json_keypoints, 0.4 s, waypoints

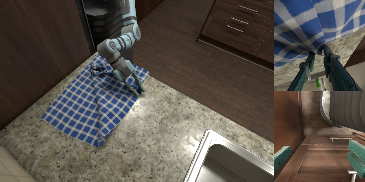R 222 -253 737, 0 0 -100, 0 100 0, 120. L 419 577 934, -2 69 -72, -93 25 26, 21. Camera 747 768 1527, -46 -28 -85, -57 82 3
{"right": {"points": [221.5, -253.3, 856.5, 221.7, -323.2, 736.5, 221.7, -183.3, 736.6]}, "left": {"points": [420.5, 493.5, 1020.5, 399.7, 581.9, 939.5, 437.6, 571.8, 929.0]}}

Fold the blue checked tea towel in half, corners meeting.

{"right": {"points": [222.6, -252.6, 856.5, 222.5, -322.6, 736.6, 222.6, -182.6, 736.5]}, "left": {"points": [435.0, 491.7, 1012.2, 409.6, 580.6, 934.7, 432.5, 574.5, 924.5]}}
